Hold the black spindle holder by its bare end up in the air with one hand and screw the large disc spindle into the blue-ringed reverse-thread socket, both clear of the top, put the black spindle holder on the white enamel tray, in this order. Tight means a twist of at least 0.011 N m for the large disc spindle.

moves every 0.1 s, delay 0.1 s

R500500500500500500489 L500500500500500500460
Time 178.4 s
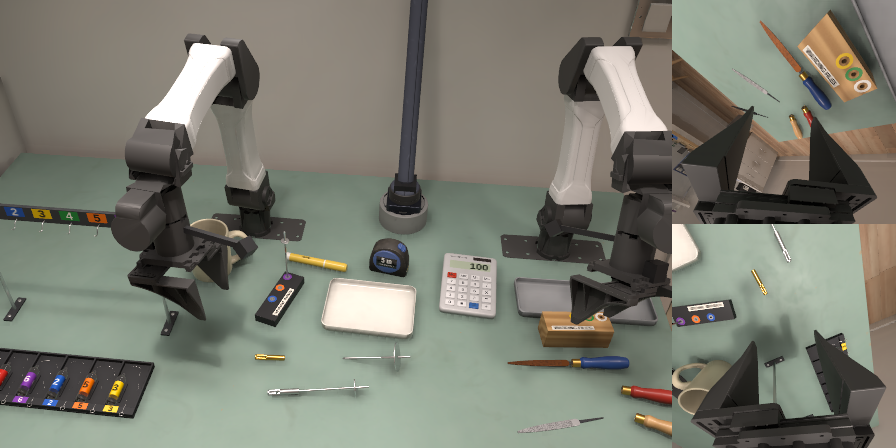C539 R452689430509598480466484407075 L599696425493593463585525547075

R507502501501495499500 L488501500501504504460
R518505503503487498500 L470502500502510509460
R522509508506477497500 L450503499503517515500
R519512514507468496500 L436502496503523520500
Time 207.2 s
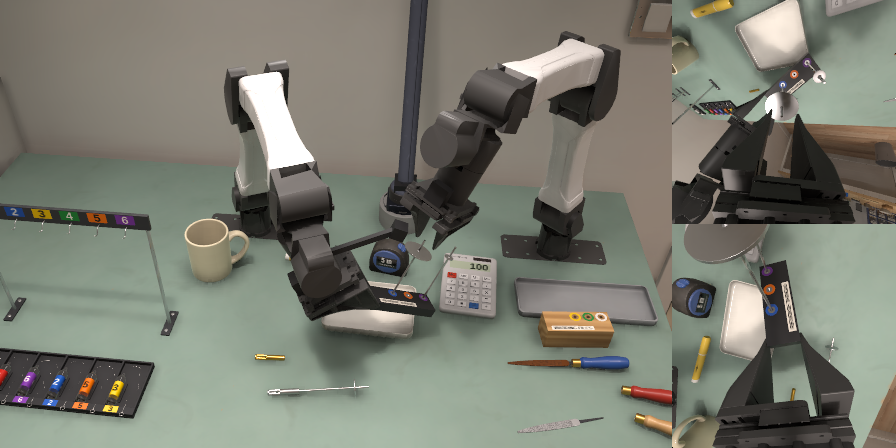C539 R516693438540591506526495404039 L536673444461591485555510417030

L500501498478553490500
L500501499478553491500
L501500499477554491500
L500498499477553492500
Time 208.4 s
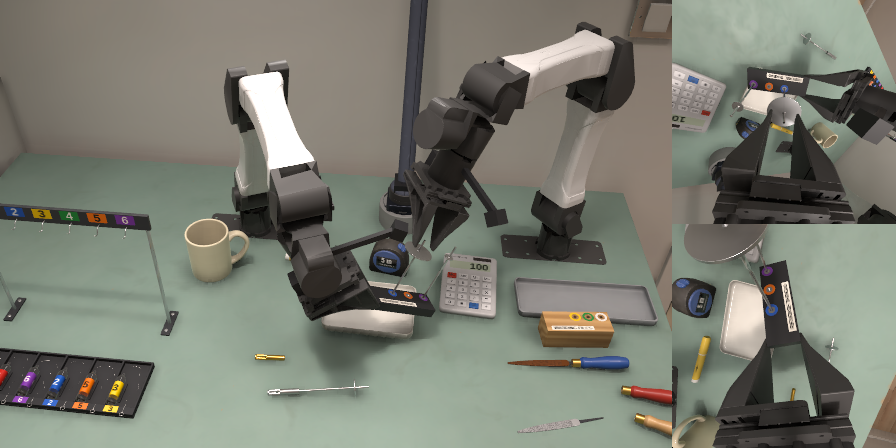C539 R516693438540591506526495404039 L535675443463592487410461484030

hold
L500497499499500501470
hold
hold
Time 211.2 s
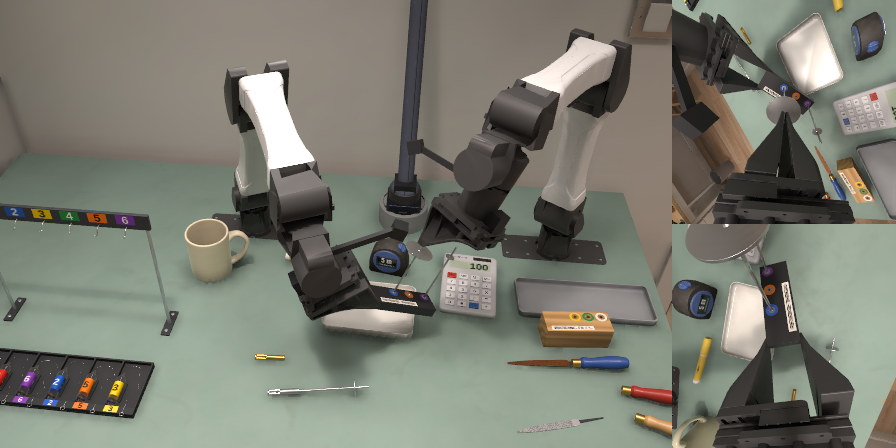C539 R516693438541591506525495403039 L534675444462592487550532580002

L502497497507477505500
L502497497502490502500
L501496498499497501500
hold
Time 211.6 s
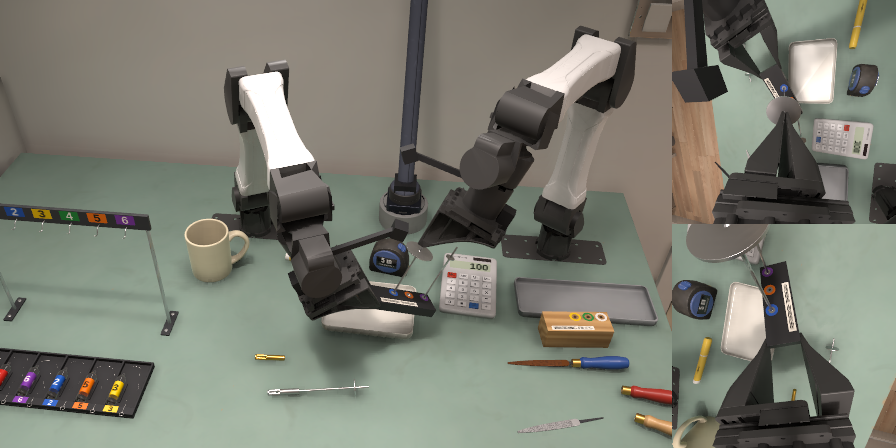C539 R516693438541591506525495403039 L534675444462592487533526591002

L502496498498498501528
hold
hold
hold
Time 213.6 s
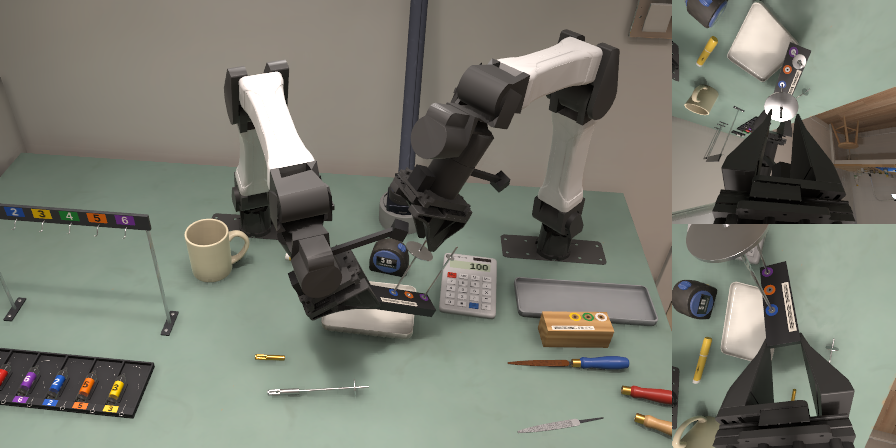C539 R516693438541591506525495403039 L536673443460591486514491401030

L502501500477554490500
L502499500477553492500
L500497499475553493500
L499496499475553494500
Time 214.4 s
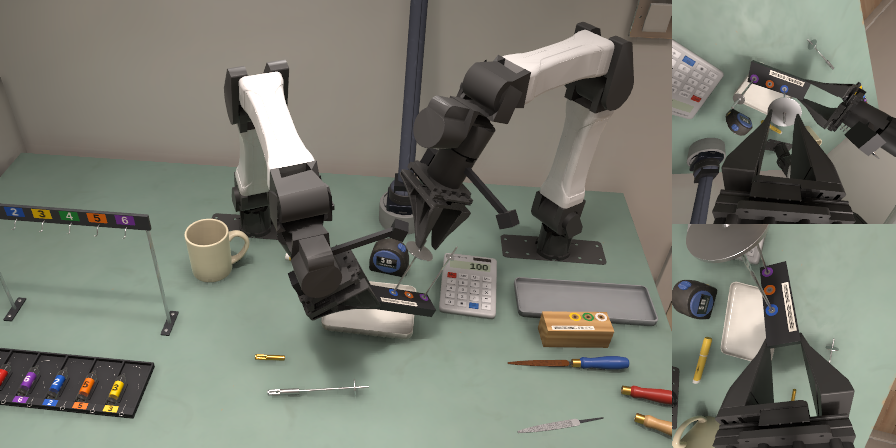C539 R516693438541591506525495403039 L536674443461591487413459473030

hold
L500498499497502501500
hold
hold
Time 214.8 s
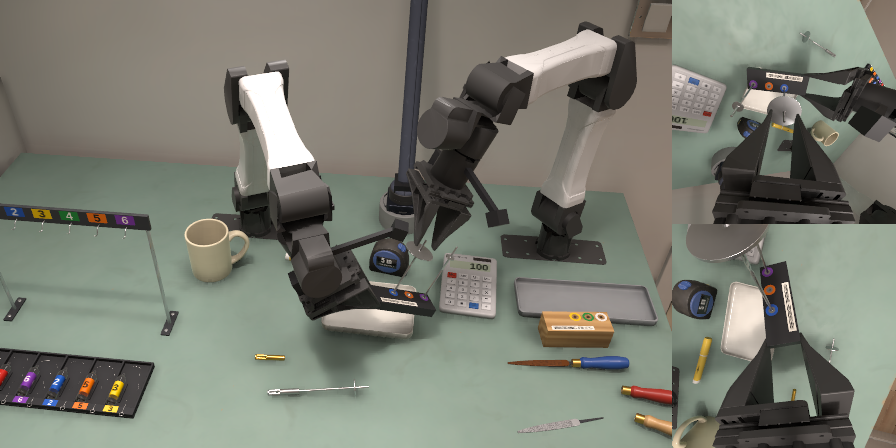C539 R516693438541591506525495403039 L536675443461591487410460482030

L500497499499501501470
hold
hold
hold
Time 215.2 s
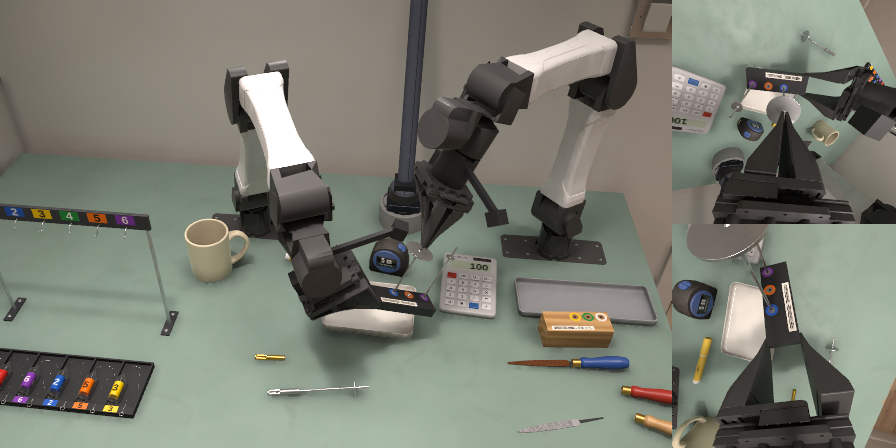C539 R516693438541591506525495403039 L536674443461591487410459482002

L501497500499498501500
L501497500504487503500
L502498499510472505500
L502498499516459506500
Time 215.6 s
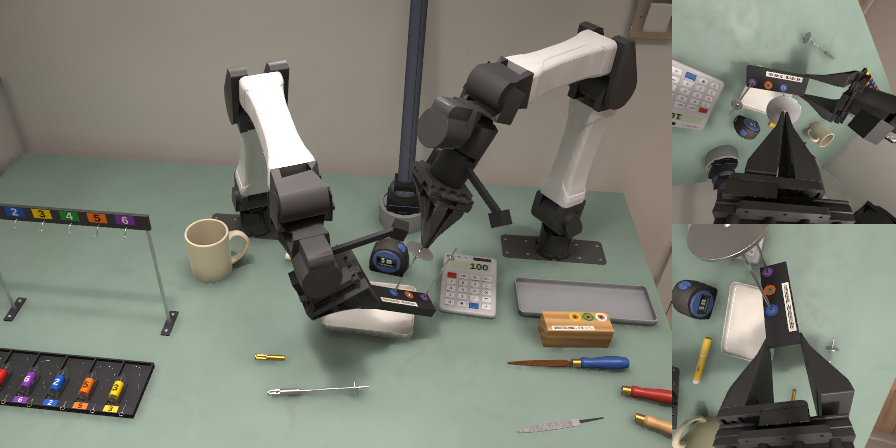C539 R516693438541591506525495403039 L536675444460591487416458465002

L501498498520451507500
L501498498522447507500
L500498499522447508500
L500498499522446508500
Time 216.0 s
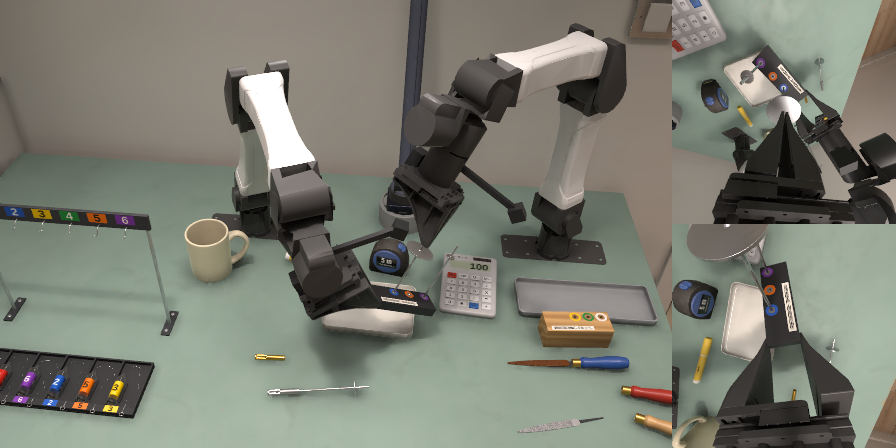C539 R516693438541591507526495403039 L536674444461591486464471411002

L500499498522445508500
L499498498522446508500
L499498497522446508500
L499498497522446508500
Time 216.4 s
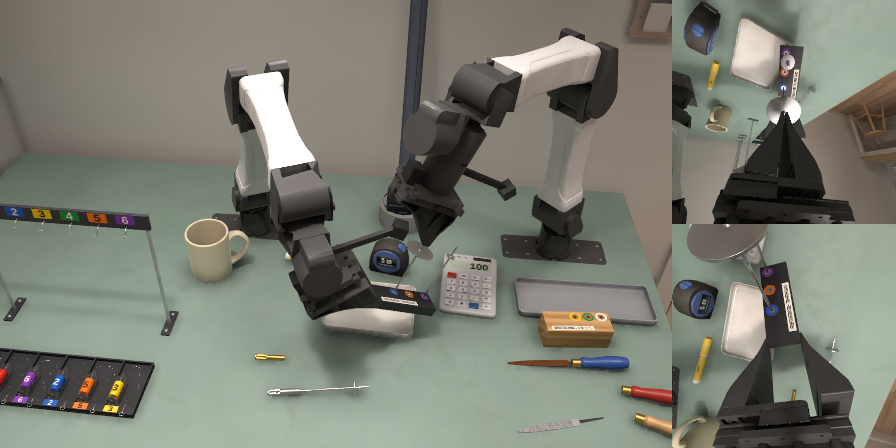C539 R516693438541591507526495404039 L536674445461591486545506411002

L499499496522446508500
L499499496522445508500
L500498496522446508500
L500499495522446509500
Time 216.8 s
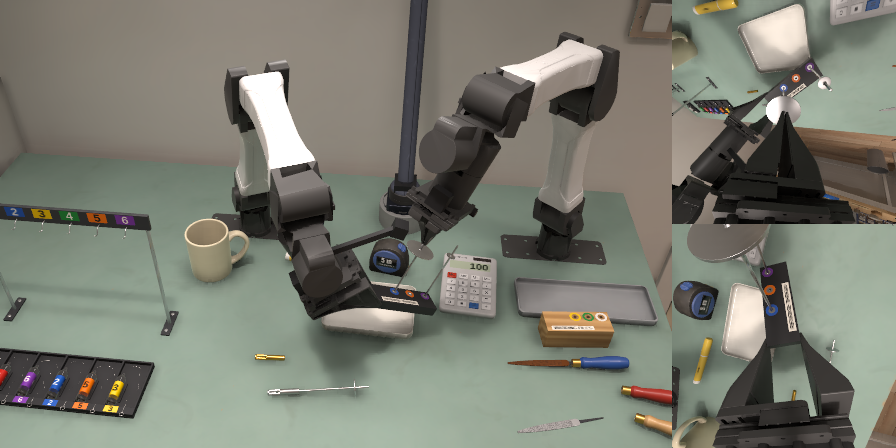C539 R516693438541591507526495403039 L536674445462592487586530460002

L500499496521445509500
L500499496521446508500
L501498496521446508500
L501498496521446508500
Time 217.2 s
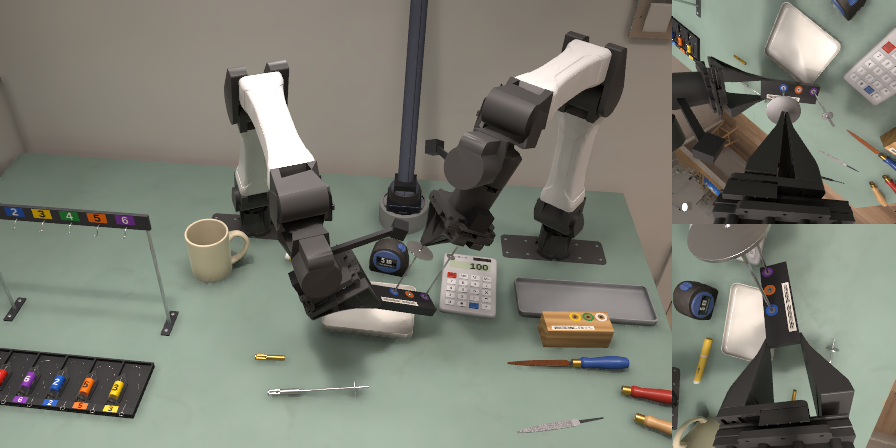C539 R516693438541591507525496403039 L535674445462592488584539537002

L502498496520446508500
L502497496518452508500
L503497496514461506500
L503497496508476504500
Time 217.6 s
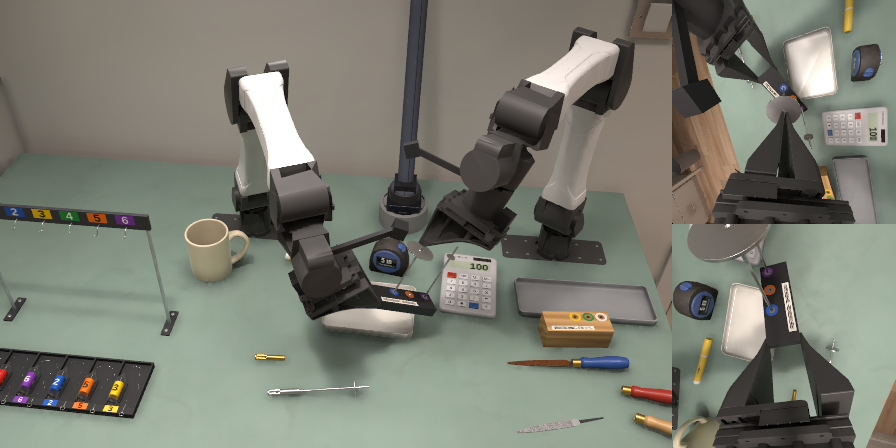C539 R516693438541591507525496403039 L535675444462592488539527588002

L503497497502489502500
hold
hold
L503496498498499501528
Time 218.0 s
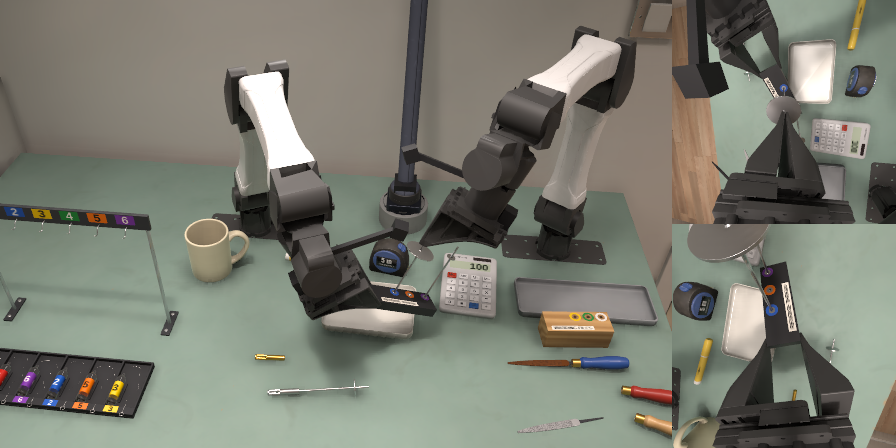C539 R516693438541591507525496403039 L535675444462592489532525592002

hold
hold
L502497498
L502497498497501500500
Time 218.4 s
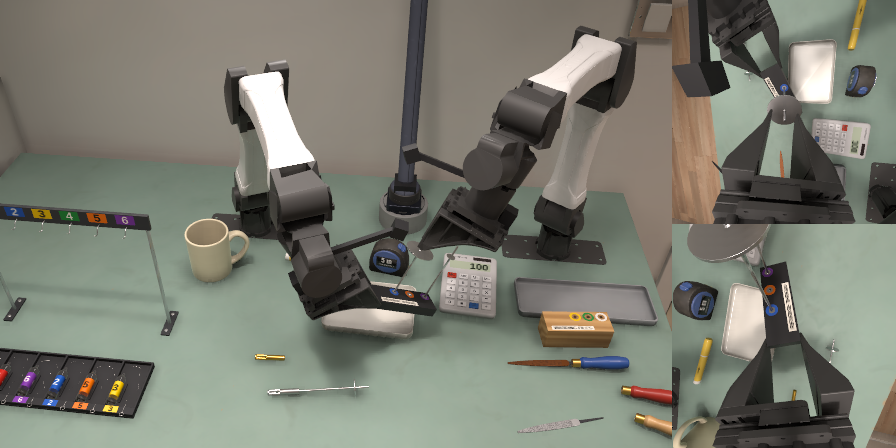C539 R516693438541591507525495403039 L535674444462592488532525592030

L502497498492512499500
L502496498486526497500
L501495497481540495500
L501496496478549493500
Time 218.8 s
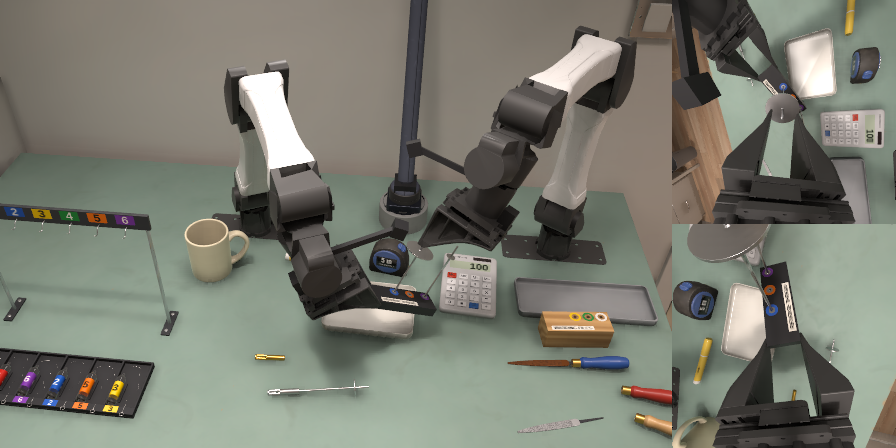C539 R516693438541591507525495403039 L535673444460591486565538565030

L502500497477553491500
L503501498477554490500
L503501499477554490500
L501500501477555490500
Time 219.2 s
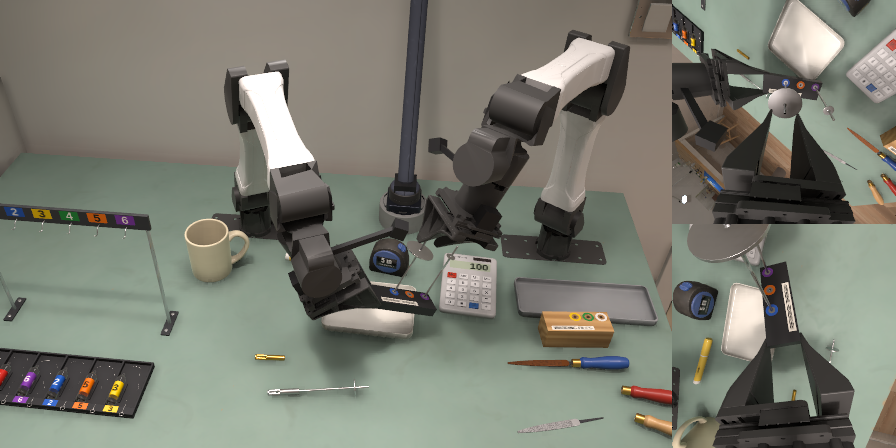C539 R516693438541591507525495403039 L536673444461591486592540501030

L501501501477555490500
L501501500477555490500
L501501500477555490500
L501501499477555491500
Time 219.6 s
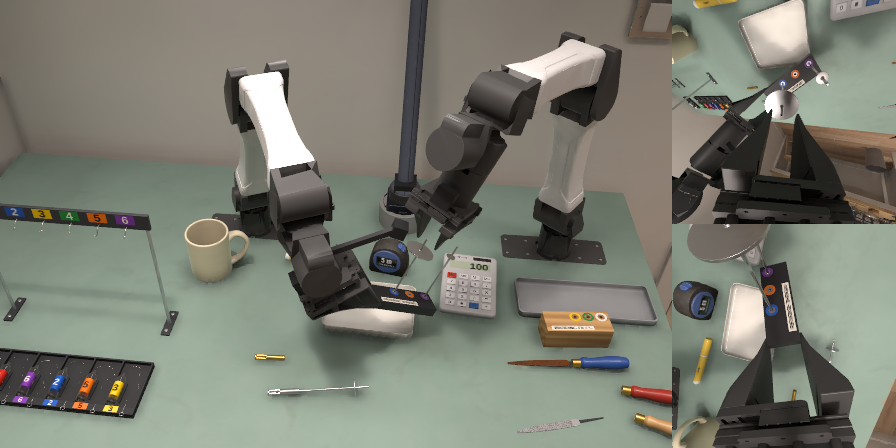C539 R516693438541591507525495403039 L536673444461591486566518427030

L501502499477554491500
L501502499477554491500
L501501500476554491500
L501498500475555492500
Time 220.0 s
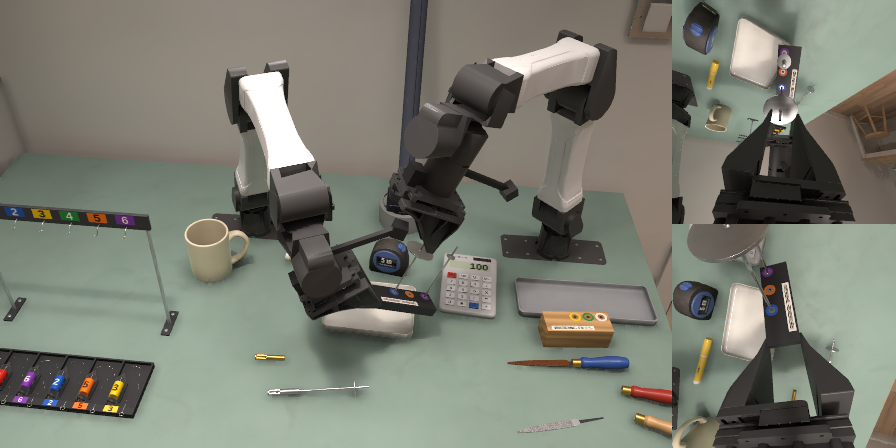C539 R516693438541591507525495403039 L537674443462592488489482402030

L500496499475555494500
L499497498476554494500
L499498498478548494500
L498498499482538495500
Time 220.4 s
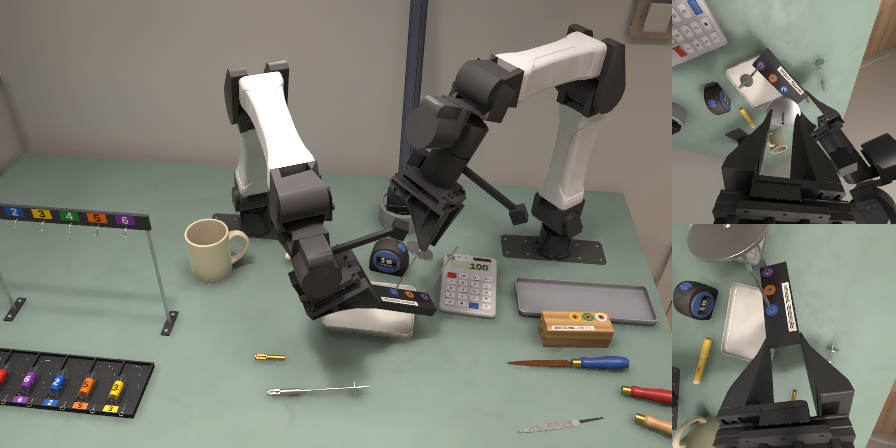C539 R516693438541591507525495403039 L537674443462592488433463435030

L499498500489523498500
L499497500495510500500
hold
hold
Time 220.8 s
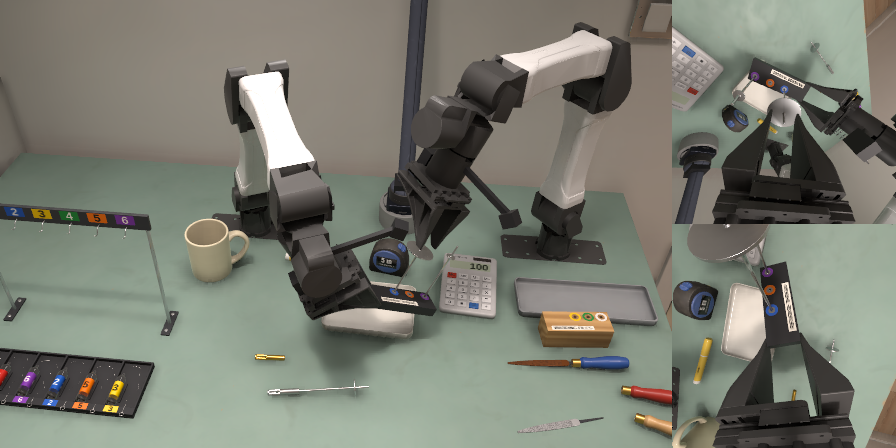C539 R516693438541591507525495403039 L536674443462592488421461453030

L500497500498500501470
hold
hold
hold
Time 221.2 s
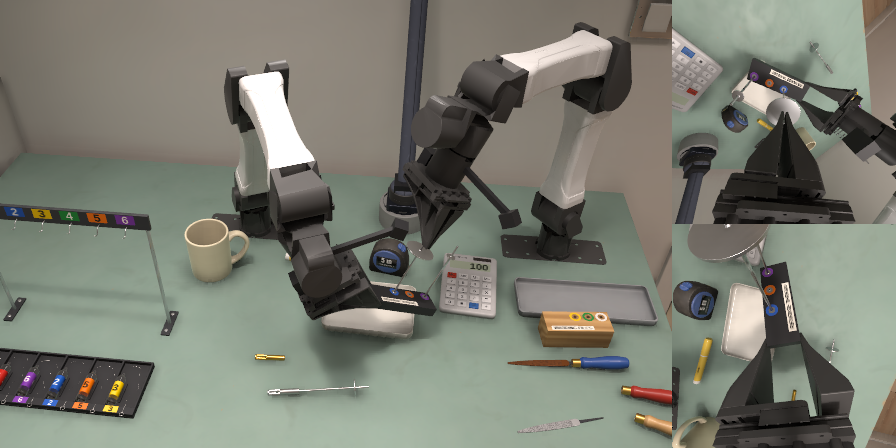C539 R516693438541591507525495403039 L536674443462592487421460453002

L500498501500498501500
L500498501505487503500
L501498500510473505500
L501498501517459507500
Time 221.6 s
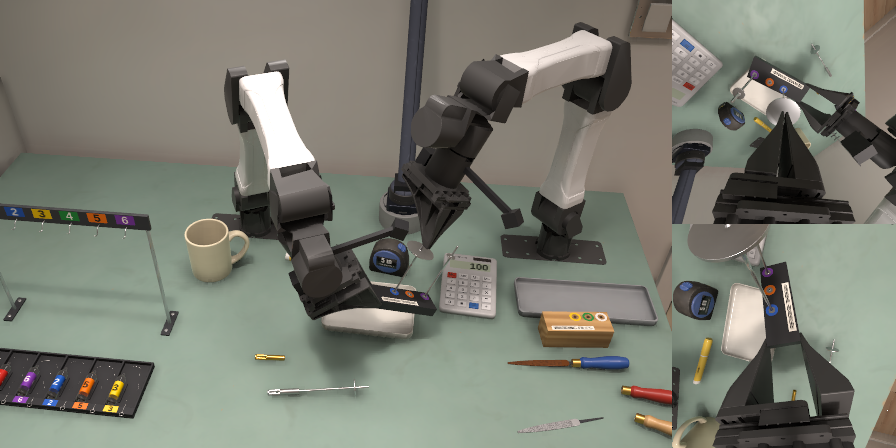C539 R516693438541591507526495403039 L537674443461591487436463432002

L500498502521450508500
L500498502523447508500
L499498502523445509500
L499498501523446509500
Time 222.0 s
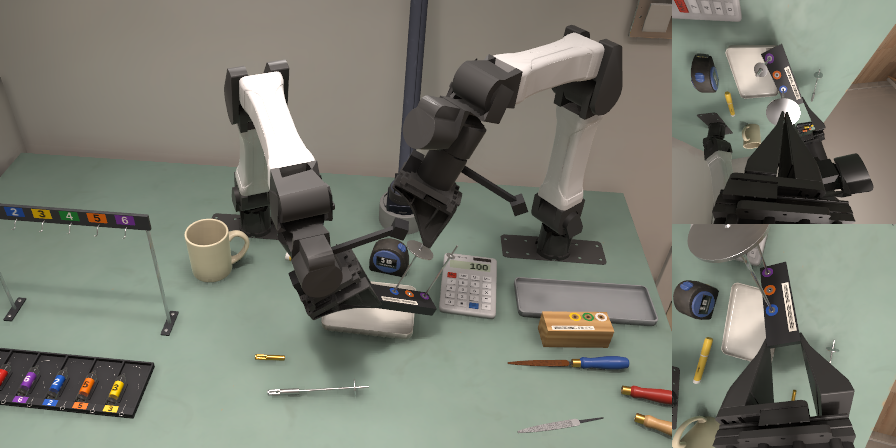C539 R516693438541591507526495404039 L537674444461591486493482402002

L498498501524445509500
L498498500524445509500
L498497500523445509500
L498497499523445509500
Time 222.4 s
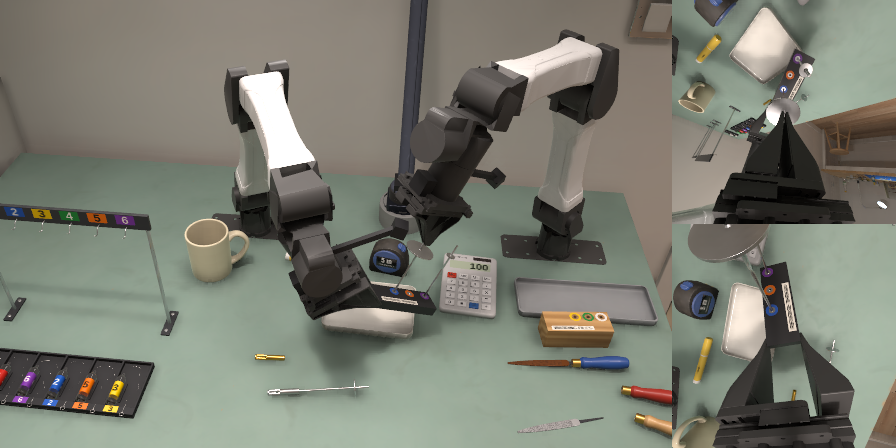C539 R516692438542591507526495404039 L536674446461591486570519431002

L498498498523445509500
L498498497523445509500
L498498497523445509500
L498498497522445509500
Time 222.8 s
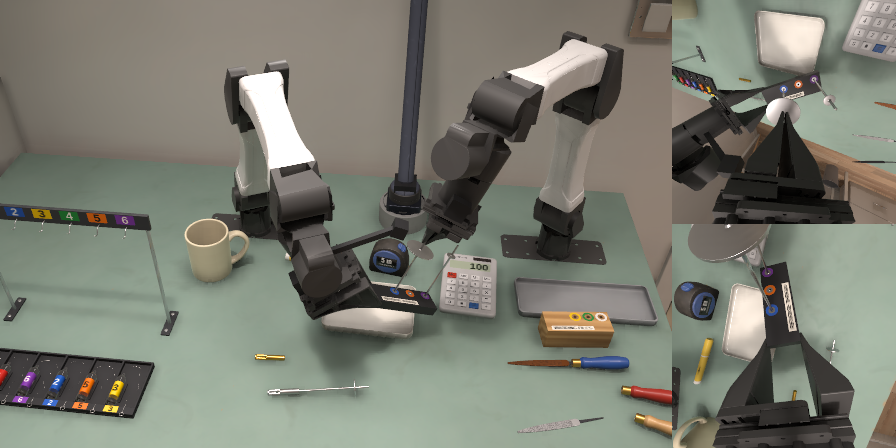C539 R516692438542591507526496403039 L535674446462591488592538495002

R502493501 L499497497522445509500
L499497496522445509500
L500496496521446509500
L500496496518452508500
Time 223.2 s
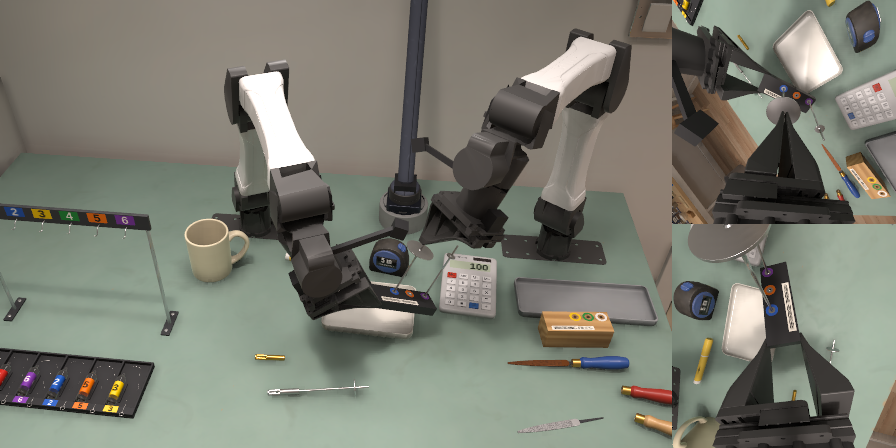C539 R516692438541591507526496403039 L535674445462592487558534574002

L500496496515460507500
L501496497509475505500
L501496497
hold
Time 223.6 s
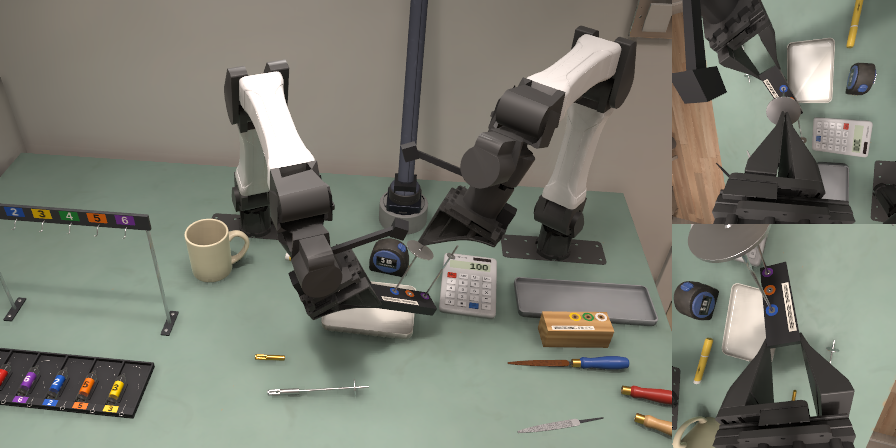C539 R516692438542591507526496403039 L534674445462592488534526591002

L501496498498498501500
hold
L501496497498498501528
hold
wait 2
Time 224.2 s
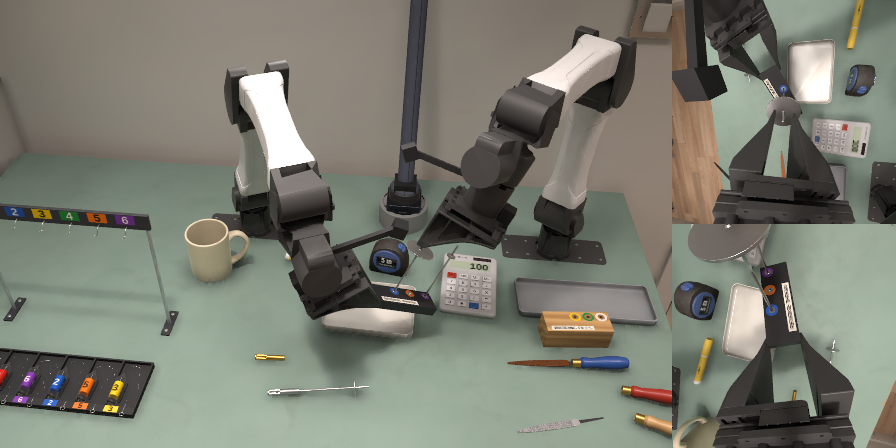C539 R516692438542591507526496403039 L534674445462592488533525591030

L502494498
L510483500497499501500
L520473501496502499500
L536473497492510495500
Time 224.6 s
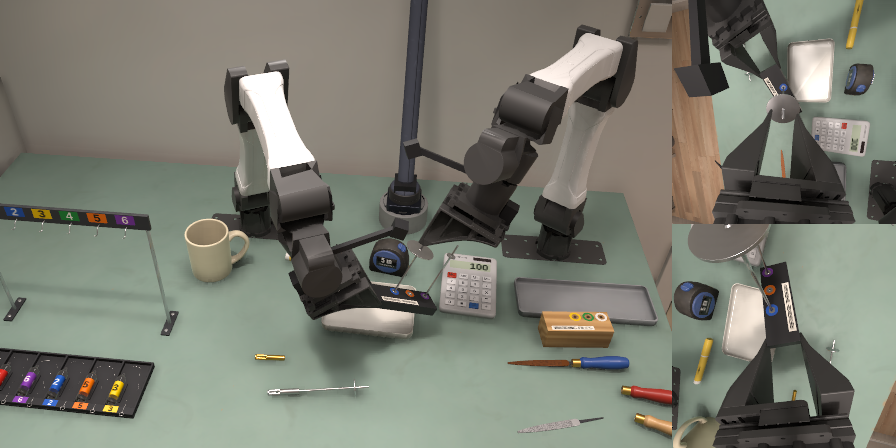C539 R516692438542591507526496403039 L538671445462592487534526590030

R501493502 L549481492487518491500
R498496510500499496500 L555493490485522489500
R494500519501500495500 L555500490484524488500
R489503527503500493500 L556504489484525487500
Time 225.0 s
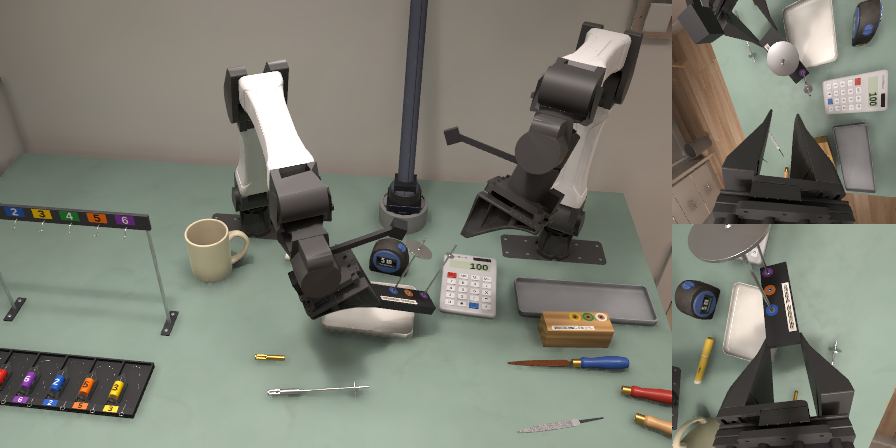C539 R514695443542590509525498403039 L559668440471593478565536567030

R487503529502501492500 L556506490485525487500
R489505526502501491500 L554509493487523487500
R492507522501501492500 L548508494488521488500
R496508515500501492500 L541506493489518490500
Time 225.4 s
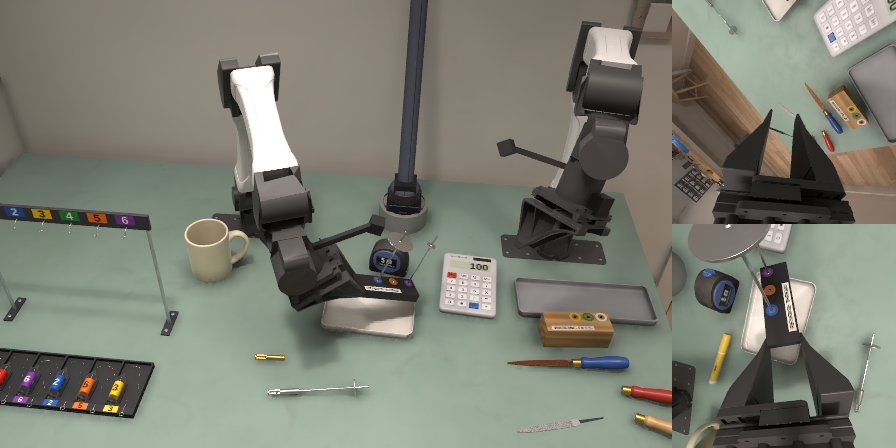C539 R508701452547587513524502403039 L578671437478593471587533537030

R498507511500500493500 L533504492490514493500
R501501506 L520503494493508496500
hold
hold
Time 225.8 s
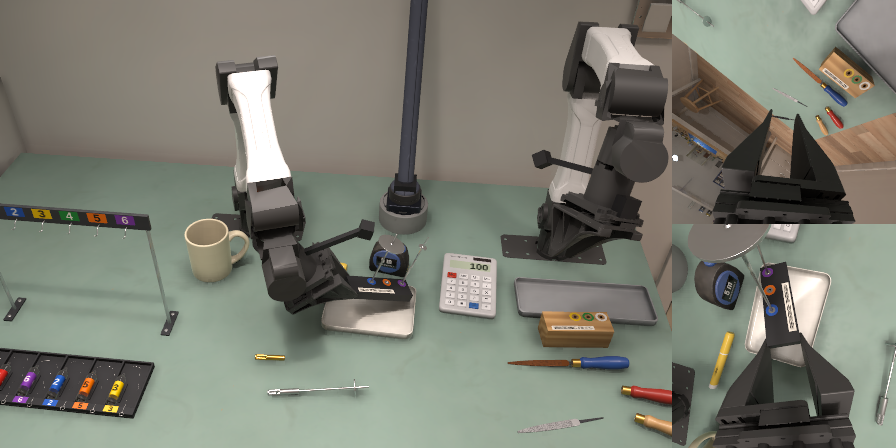C539 R507704454548587514524502403039 L585672435480592467592530527030

hold
R502497500498501494500
R501502501498501493500
R500505501498500493500
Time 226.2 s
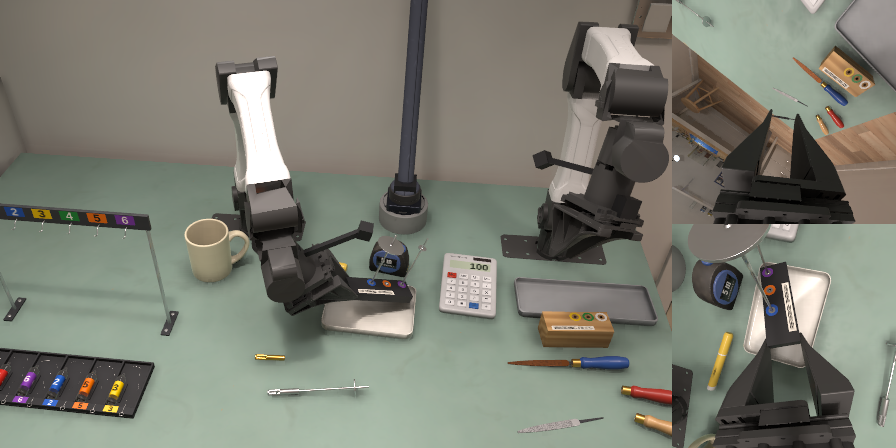C539 R507706455549586513523502403039 L585672435480592467592530527030

R501505500498500493500
R502505499498501493500
R502506500499501493500
R503502501500500494500
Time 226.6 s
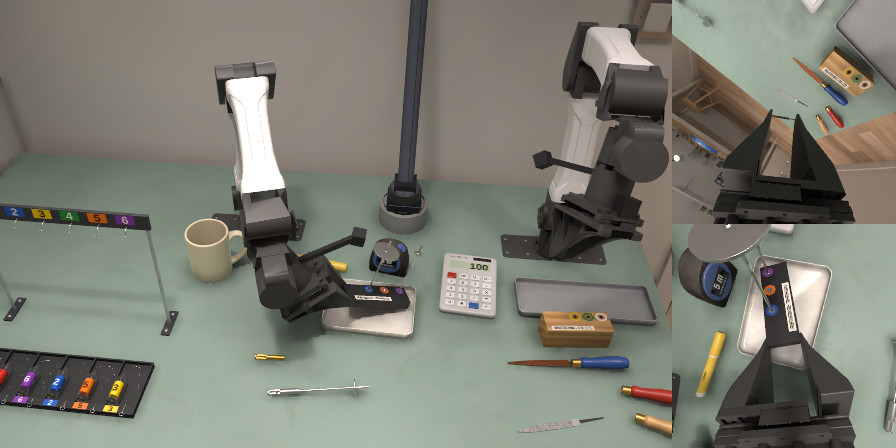C539 R506710454552585510522498403039 L585672435480592467592530527030

R503499501
hold
hold
R502501500501500498509
R501506499500500501500
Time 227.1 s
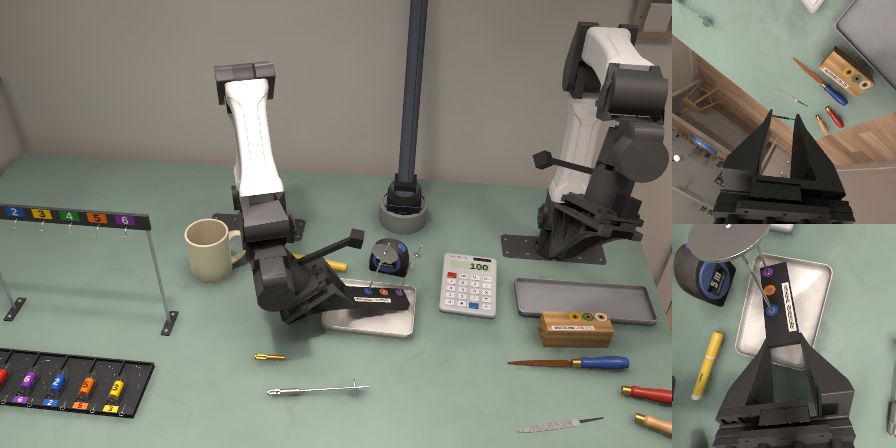C539 R506711455553584510523497403040 L585672435480592467592530527030

R499511499499500504500
R497516498498501508509
R496519499498500510500
R496519499498500511500
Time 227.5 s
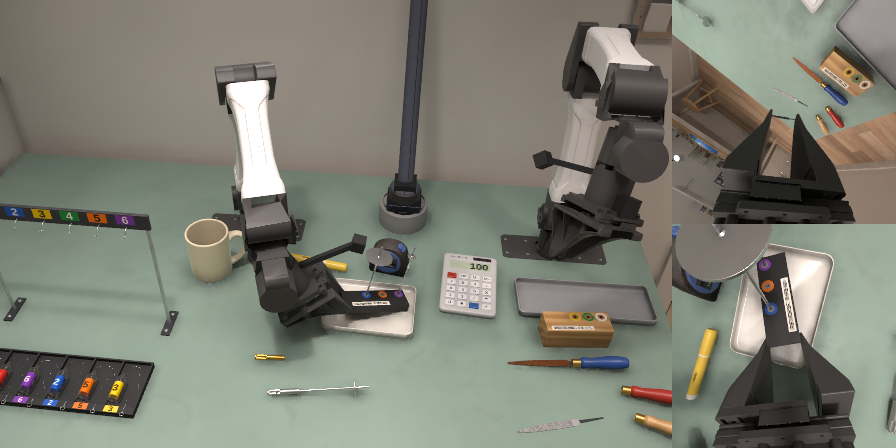C539 R505715454546589508523497403040 L585672435480592467592530527030

R496519499499500511500
R496517500499500510500
R496515500499500508500
R496513500499501507500
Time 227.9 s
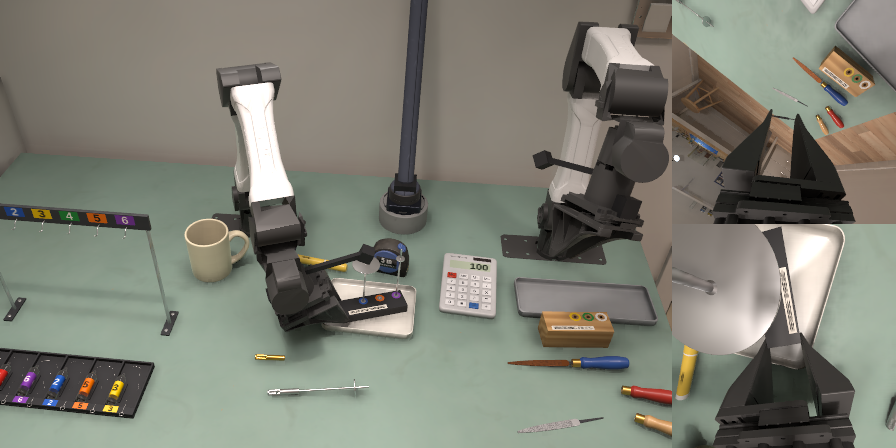C539 R504719453536593505524497403040 L585672435480592467592530527030

R497511501
R497510501
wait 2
R497510501500500504514
hold
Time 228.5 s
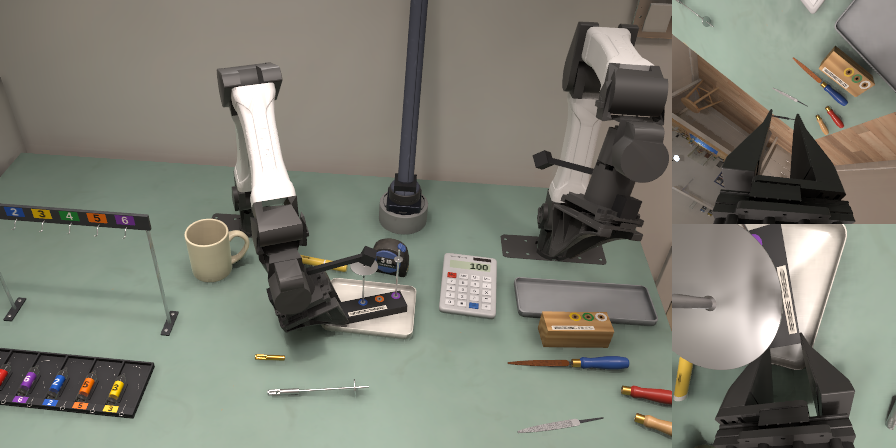C539 R504720453535594505523497403042 L585672435480592467592530527030

R496510500
hold
R493504499
R489493498499499505500
R481480497497496506500
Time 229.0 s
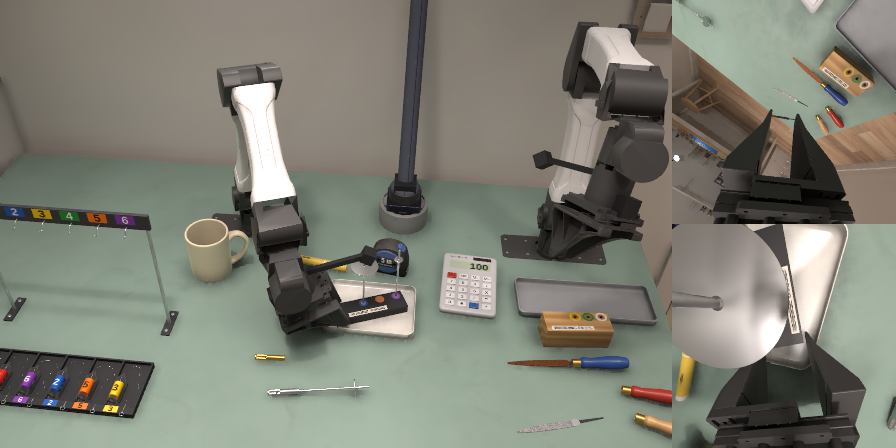C539 R504719454535594506523498403054 L585672435480592467592530527030

R473465492493492506500
R468457488490489505500
R466458488488486506500
R466463490488485506500
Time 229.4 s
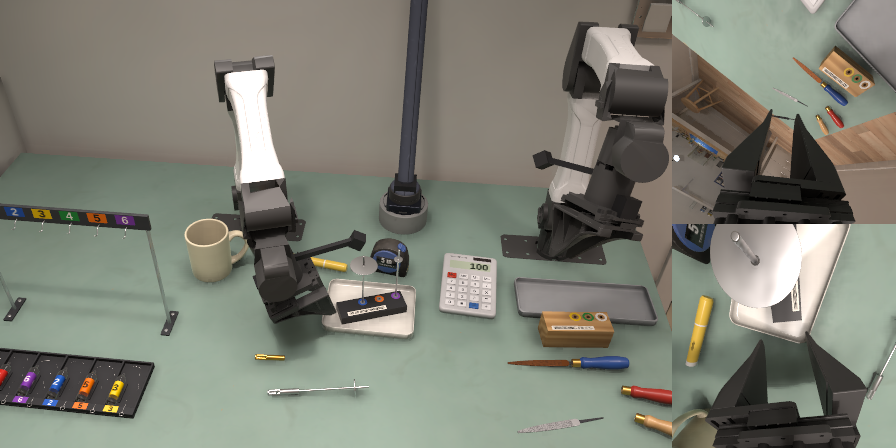C539 R494708452528596504535494407054 L585672435480592467592530527030

R469468491490486506500
R473472492491487505500
R477475493492489504500
R483482496494493503500
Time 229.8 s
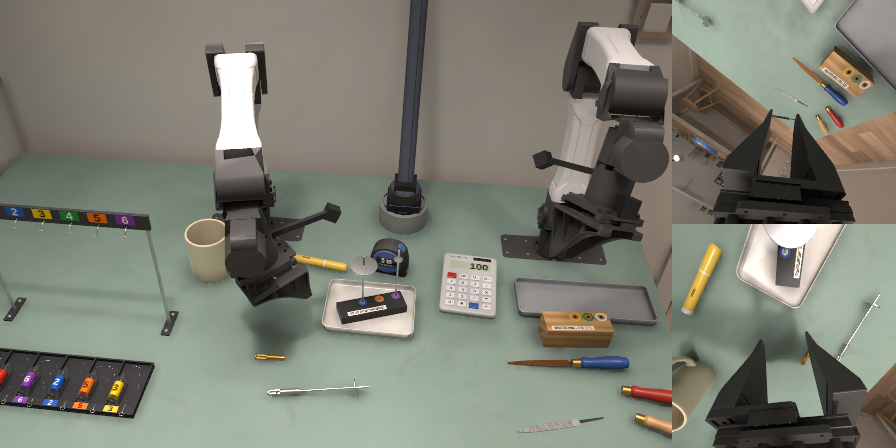C539 R482697448521598497554485417054 L585672435480592467592530527030

R490488497
hold
R497494499
hold
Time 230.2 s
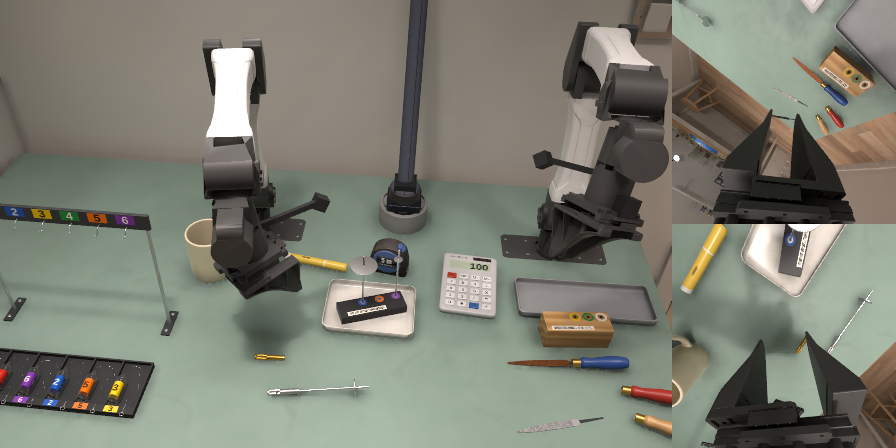C539 R481695448521598495556484419054 L585672435480592467592530527030

hold
hold
hold
hold
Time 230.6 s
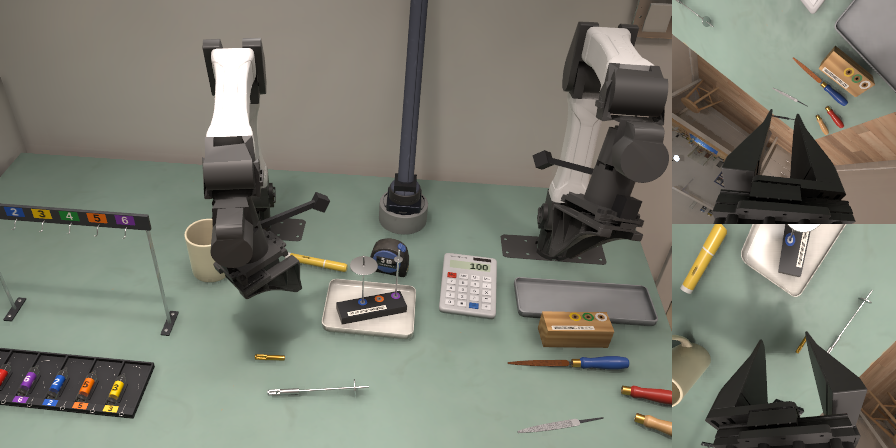C539 R481695448521598495556484419054 L585672435480592467592530527030

hold
hold
hold
hold
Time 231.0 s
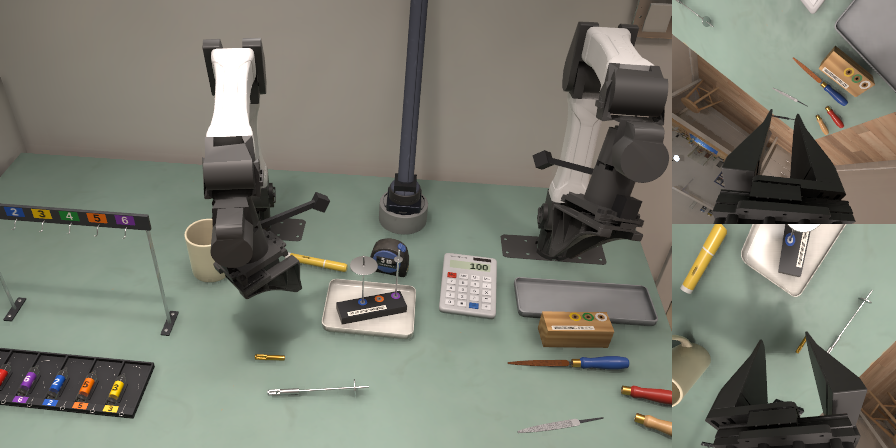C539 R481695448521598495556484419054 L585672435480592467592530527030

done
